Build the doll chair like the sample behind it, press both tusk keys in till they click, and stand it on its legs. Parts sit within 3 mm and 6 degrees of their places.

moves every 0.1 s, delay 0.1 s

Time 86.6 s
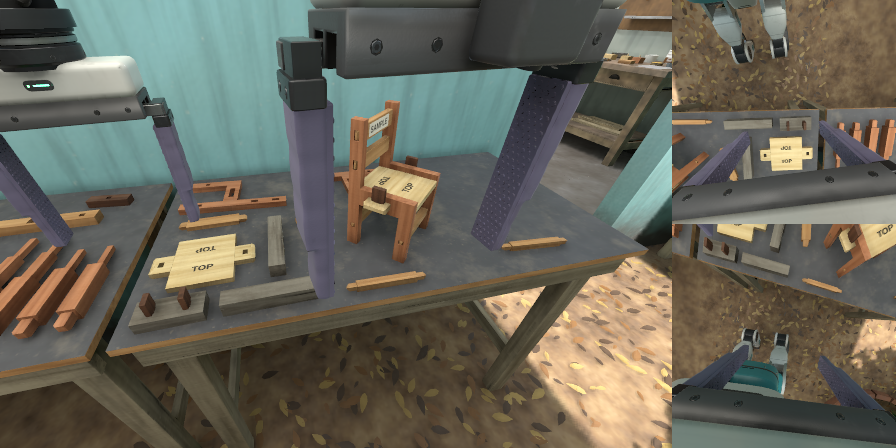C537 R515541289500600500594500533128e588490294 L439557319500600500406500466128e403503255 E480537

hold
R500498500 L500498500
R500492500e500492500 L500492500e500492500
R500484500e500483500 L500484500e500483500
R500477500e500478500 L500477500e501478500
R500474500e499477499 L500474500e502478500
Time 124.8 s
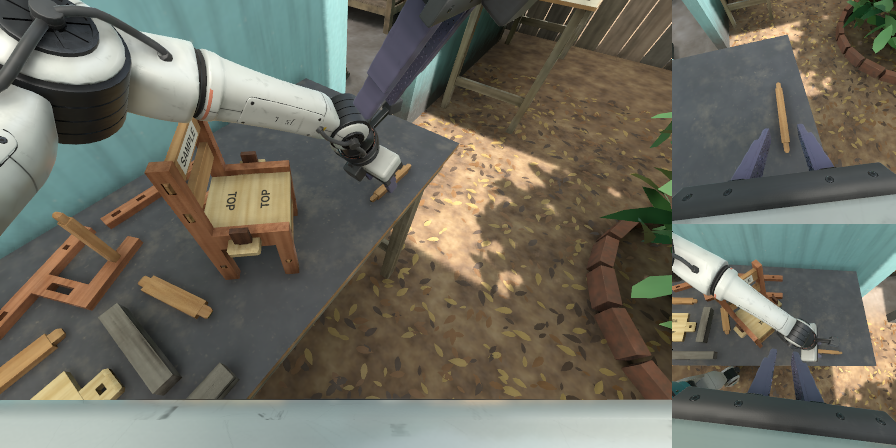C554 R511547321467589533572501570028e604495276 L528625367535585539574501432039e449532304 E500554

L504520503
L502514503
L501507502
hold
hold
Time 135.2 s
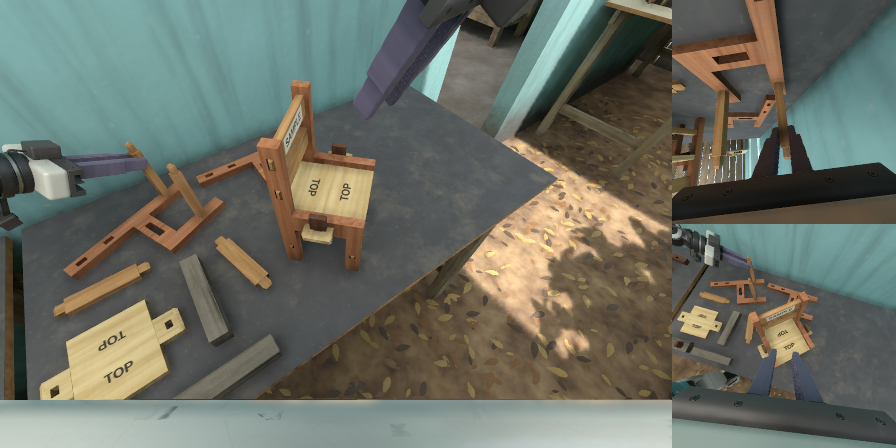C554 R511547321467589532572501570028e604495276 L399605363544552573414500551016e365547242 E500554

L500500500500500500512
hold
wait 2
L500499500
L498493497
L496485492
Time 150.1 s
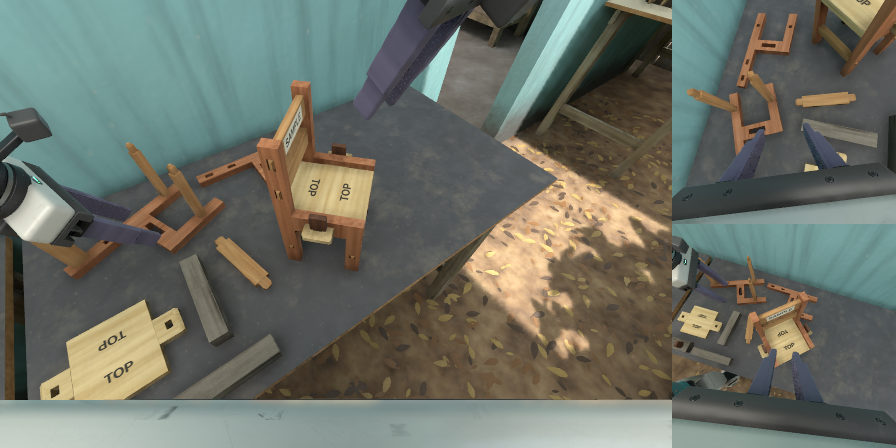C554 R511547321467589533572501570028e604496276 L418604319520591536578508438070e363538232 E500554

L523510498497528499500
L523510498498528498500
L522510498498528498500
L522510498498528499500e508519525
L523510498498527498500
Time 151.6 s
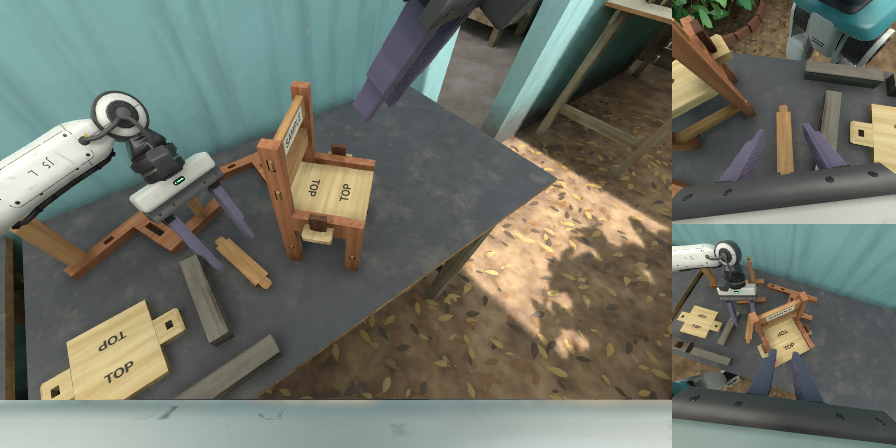C554 R511547321467589533572501570028e604496276 L454621317541586468440500420070e386568273 E500554

L503502500500504500500
hold
hold
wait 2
L499500500
hold
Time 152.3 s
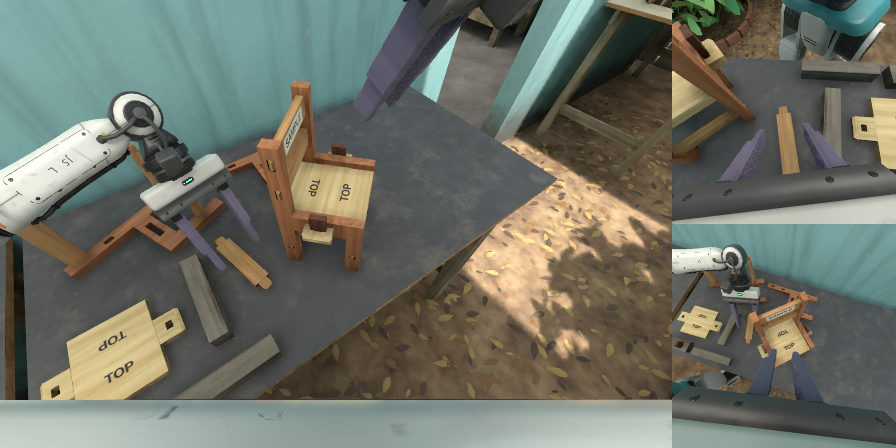C554 R511547321467589532572501570028e604496276 L455622317539585466435500424070e389569276 E500554

hold
hold
Le498495501
Le495486503
Le493480504
Le494480504
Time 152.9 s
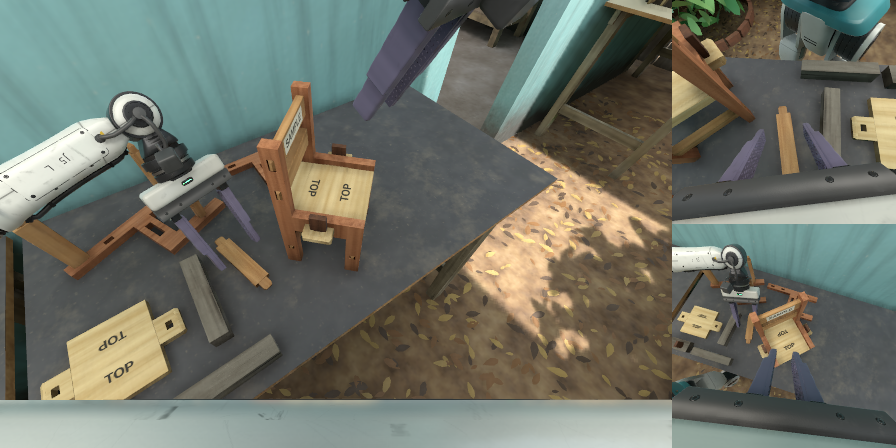C554 R511547321467589532572501570028e604496276 L455622317539585466435500424070e388566277 E500554

Le495480504
Le496482503
Le497482503
Le498480504
Le498481503
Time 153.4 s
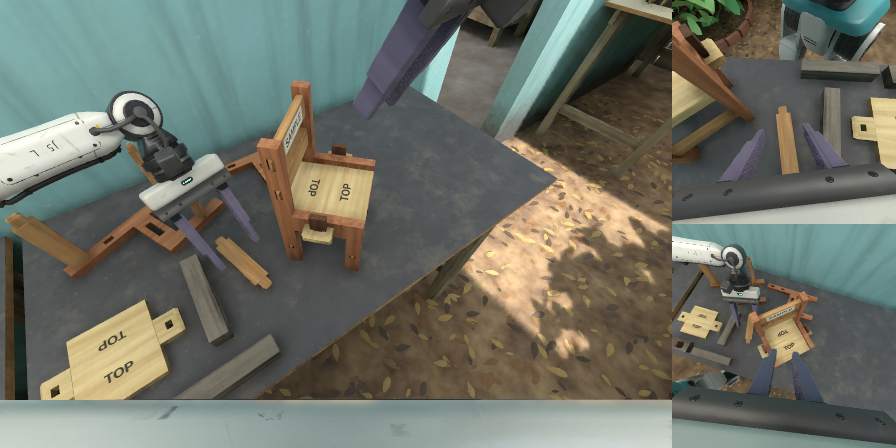C554 R511547321467589533572501570028e604496276 L455622317539585466435500424070e386556279 E500554

hold
hold
hold
L501507498500500500482
L503514496
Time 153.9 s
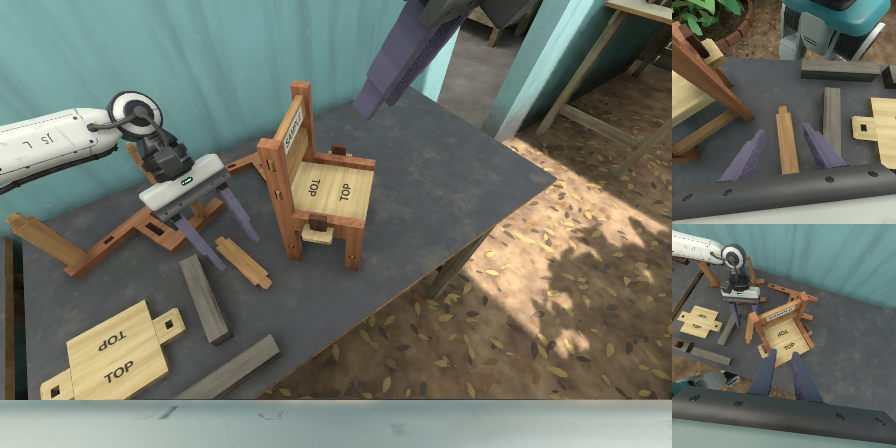C554 R511547321467589532572501570028e604496276 L455622317539585466435500424070e385551280 E500554

L504520495500501499500
L505523495e503507501
L504520496
L503513498
L501507499
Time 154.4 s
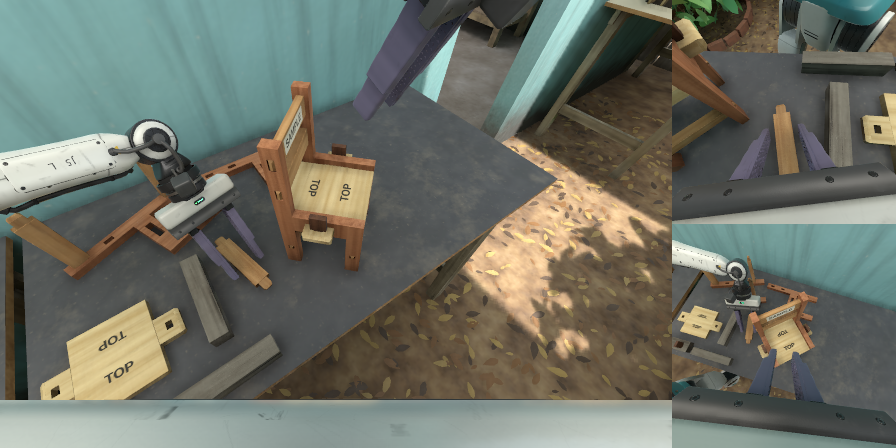C554 R511547321467589533572501570028e604496276 L457632315540585466434500425052e387555280 E500554

hold
hold
L500500500500500500460
L500500500500500500460
L500500500500500500460
L500500500500500500460
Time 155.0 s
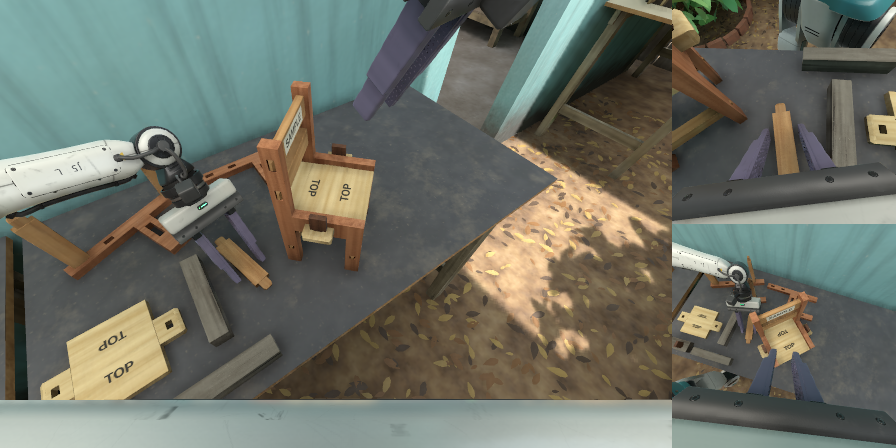C554 R511547321467589532572501570028e604496276 L457634315540585466434500425045e387555280 E500554

L500500500500500500490
L500500500500500500490
L500500500500500500490
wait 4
L501490500500499500500
L499479500500499501500
L489472503503499506500
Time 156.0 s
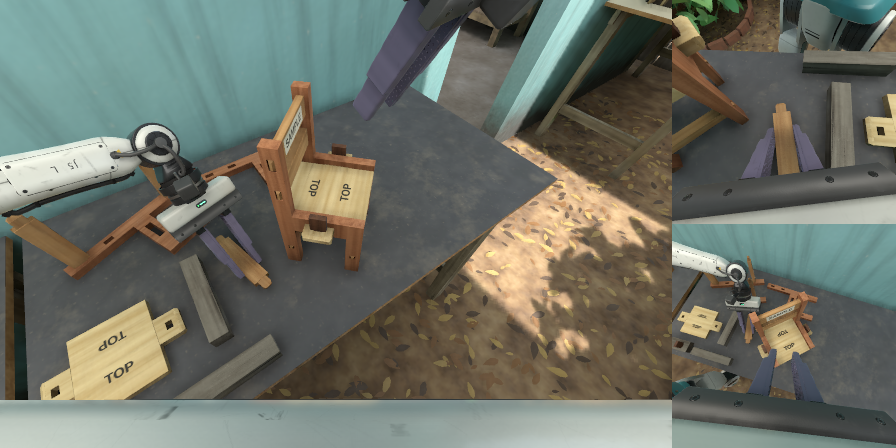C554 R511547321467589532572501570028e604496276 L457631315540585466435500424033e386555280 E500554

L477469505507498511500
L465470507510498516500
L457473509512498519500
L454477511514497521500
L453481511514497522500e490481489
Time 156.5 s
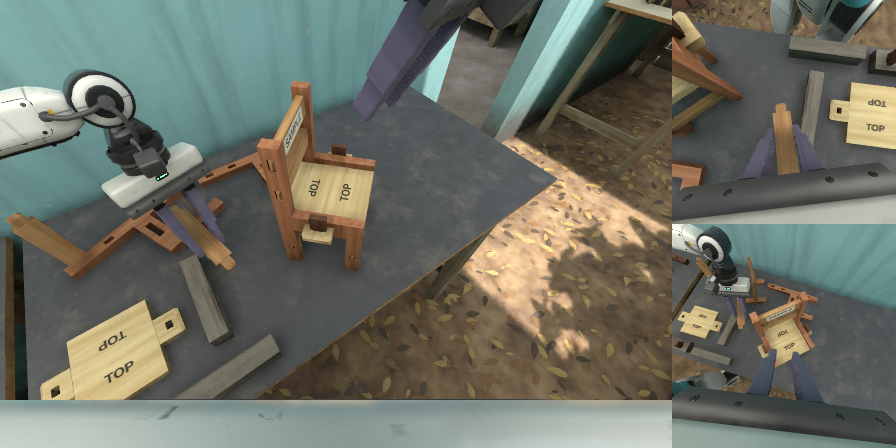C554 R511547321467589532572501570028e604496276 L440615319516597484439497421033e380543275 E500554

L454485511514498523500e493485491
L455489511514498523500e495491493
L455493510514498522500e495494492
L456497509515498522500
L457499509515498523500
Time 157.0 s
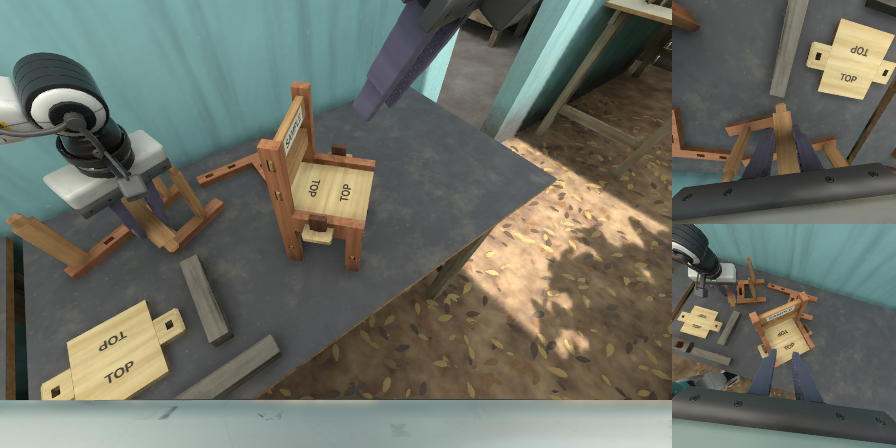C554 R511548321467589532572501570028e604495276 L414609324474596511444495417033e375536269 E500554

L457501508515499522500
L456504507515499522500
L457505507516498521500
L461506507515499520500
L465507505513499517500
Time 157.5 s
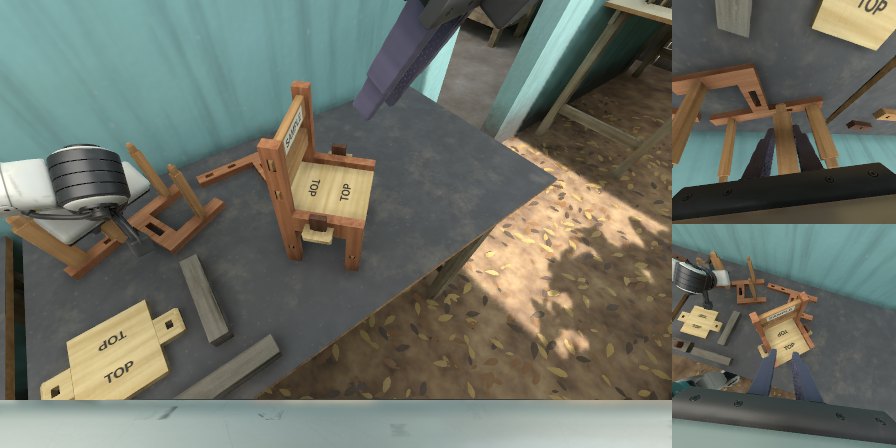C554 R511547321467589532572501570028e604496276 L391610328438570535449497414033e373540265 E500554

L473507504510500513500
L481506503506500509500
L491503502503500504500
hold
L500499500
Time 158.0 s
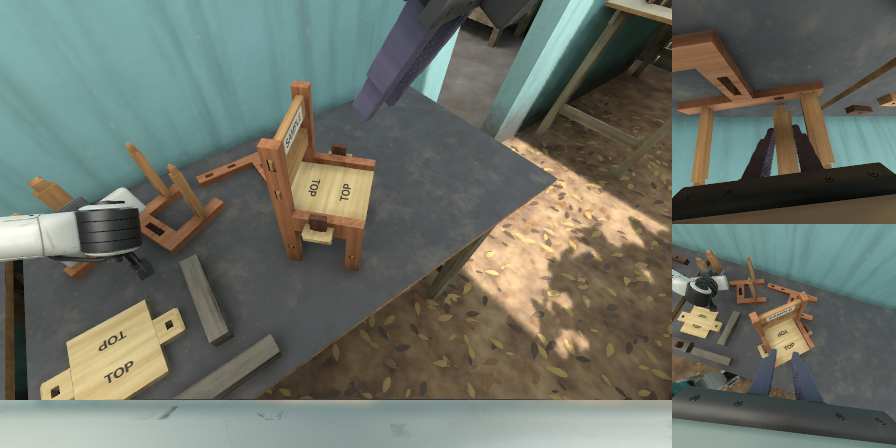C554 R511547321467589532572501570028e604496276 L380613330426552543450500414033e373545264 E500554

hold
L500501500
L500505501
L500509501500501501500
L500512501
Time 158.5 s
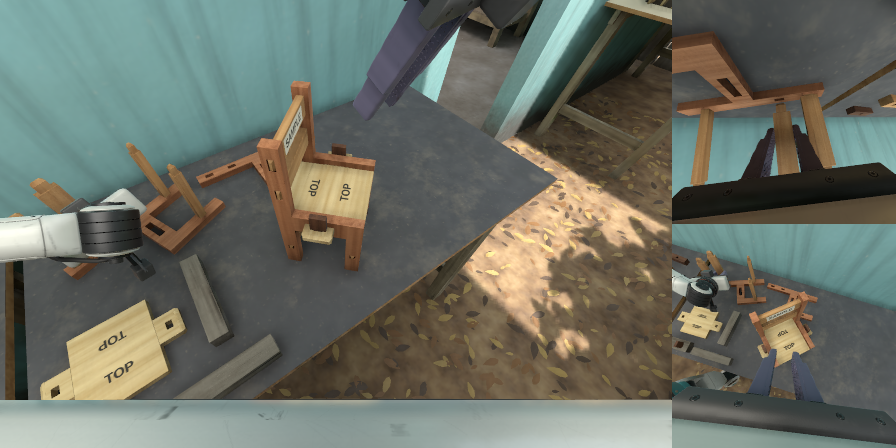C554 R511547321467589532572501570028e604496276 L380615330427552543449500414033e373545264 E500554

L500513500e503503505
L500512500e503502505
L500510500e502503503
L500506500e502501503
hold
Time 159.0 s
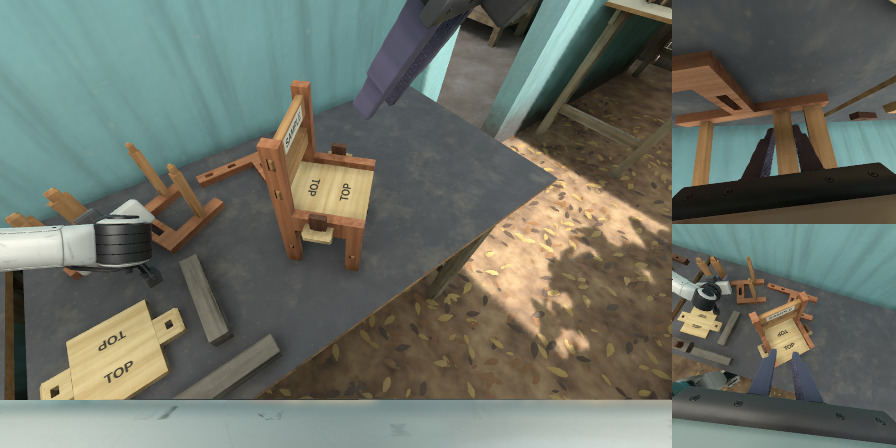C554 R511547321467589532572501570028e604496276 L380621330427552544449500414033e375547267 E500554

hold
hold
hold
L500500500501500500512
hold
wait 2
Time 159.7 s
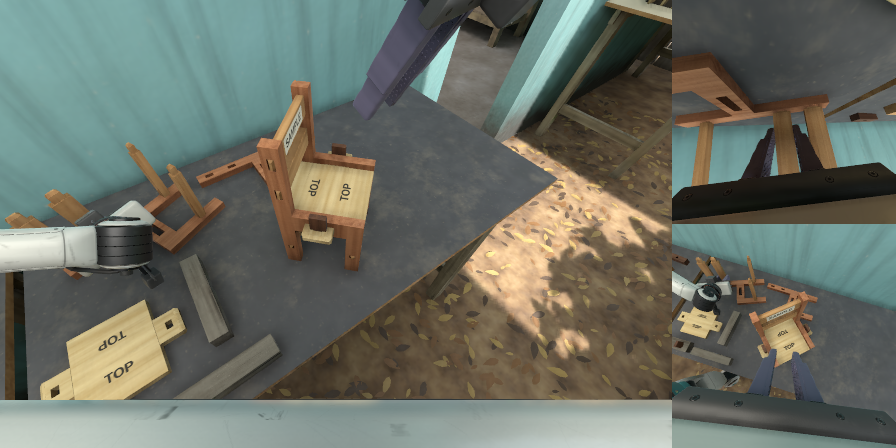C554 R511547321467589532572501570028e604496276 L380621330427552544449500414033e375547267 E500554

hold
hold
L502496499
L505488497
L510481493500499499500
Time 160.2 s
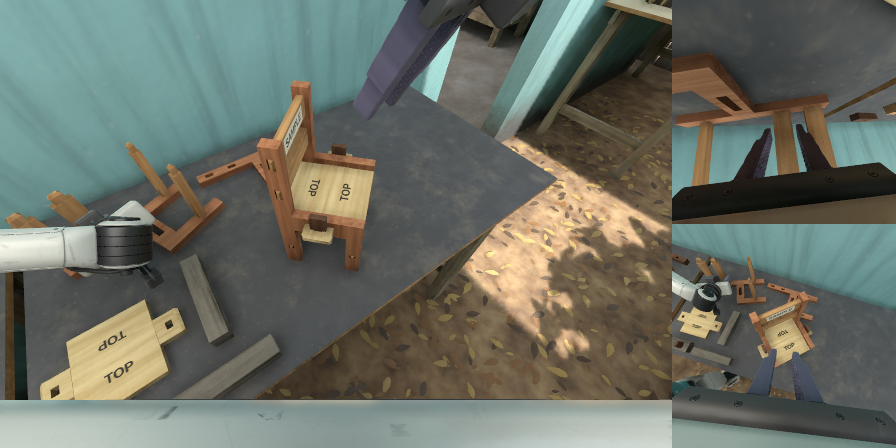C554 R511547321467589532572501570028e604496276 L380620330427552544449500414045e375546267 E500554

L516476489500497499500
L522480484499492496500
L528490479500486491500e513496519
L530500475500481488540e517494524
L530506473500478487540e518492524
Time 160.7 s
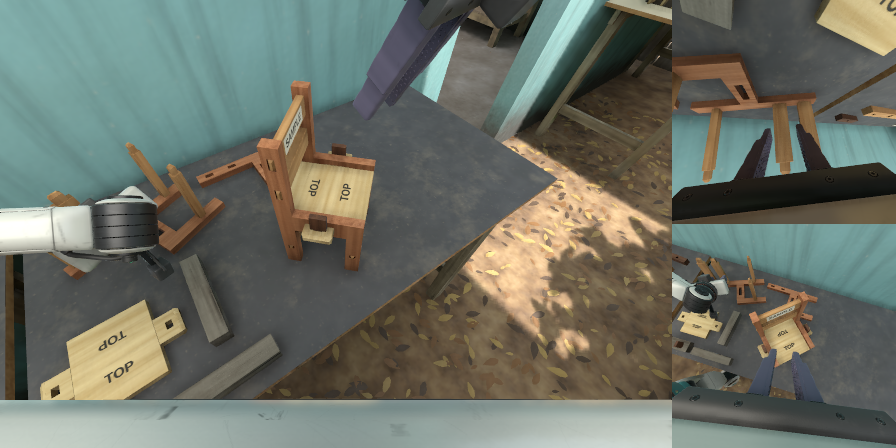C554 R511547321467589533572501570028e604496276 L390611323426558535460504409045e377544270 E500554

L529510473500477487540e517492521
L528511473500477487535e515492517
L528512472499477488500e513491515
L529511472499476489500e512491514
Re500498499 L530510472499475490500e512491512
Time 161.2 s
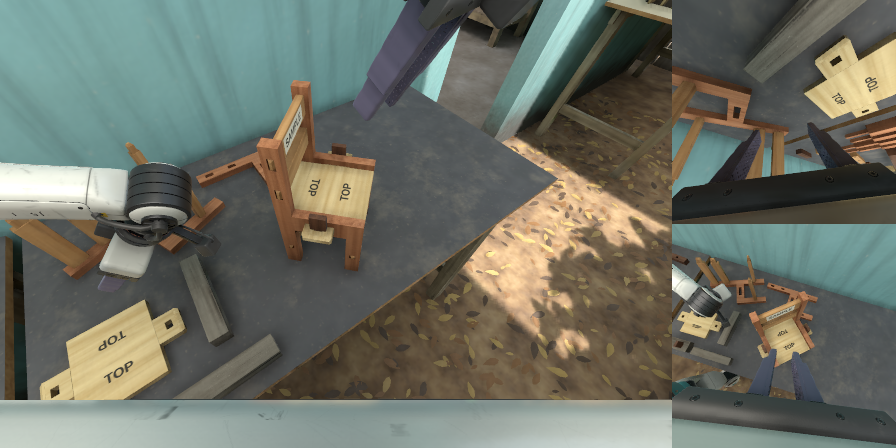C554 R511547321467589532572501570028e604495276 L407616307434575505503509400086e385539281 E500554

L531510471499475491500e513490511
L530508472499477492500e510493508
L527506475499479493500
L522506479498482495500
L516505485498487496500
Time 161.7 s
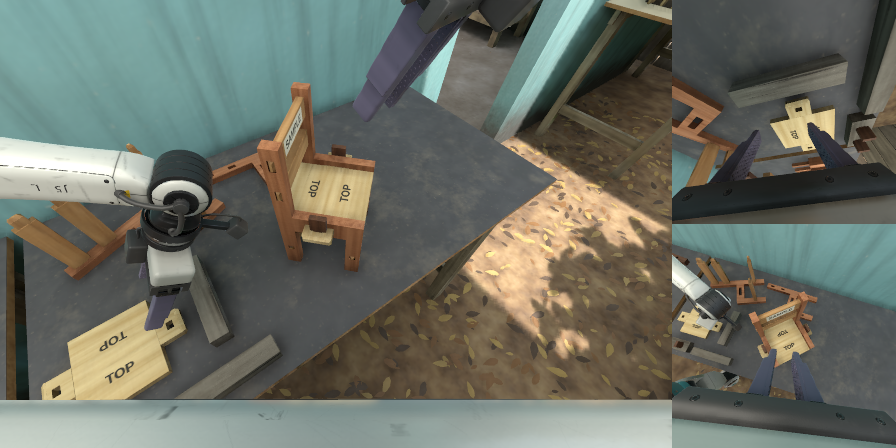C554 R511548321467589533572501570028e604495276 L423621292451584477547504412086e390536286 E500554

L510502491499492497500
hold
hold
hold
L499508499500500500482
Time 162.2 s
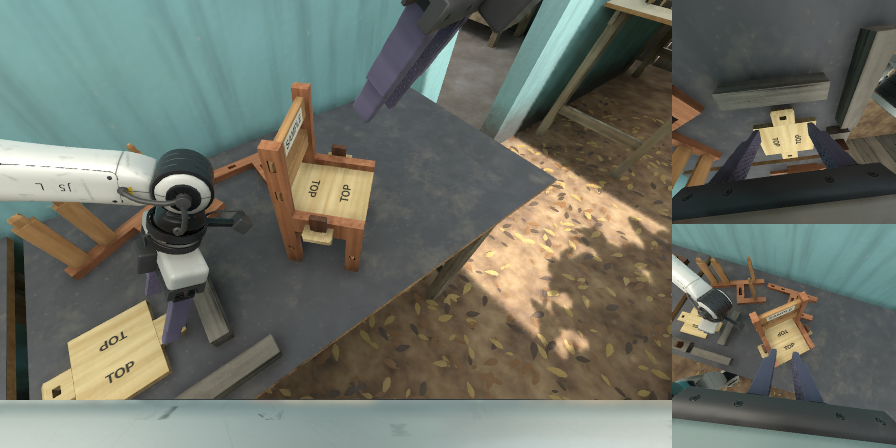C554 R511548321467589532572501570028e604495276 L428622288458585469559500419086e390538286 E500554

L497516497
L496521495
L495523495
L495520497
L497514498501499500500
